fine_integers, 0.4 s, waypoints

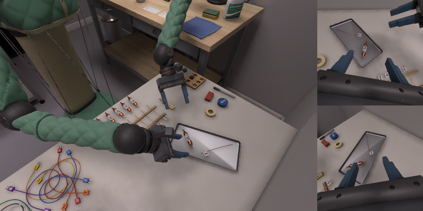R 945 -108 152, 49 62 -62, 79 -62 0, 60. L 828 42 153, 65 -42 -63, -55 -84 -1, 80. Camera 1058 -369 717, -39 49 -78, 79 61 -2
94497,-10810,15169,-22712,-11093,-11068,6043,82760,4170,15337,25255,-7570,12082,7999

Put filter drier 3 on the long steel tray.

done
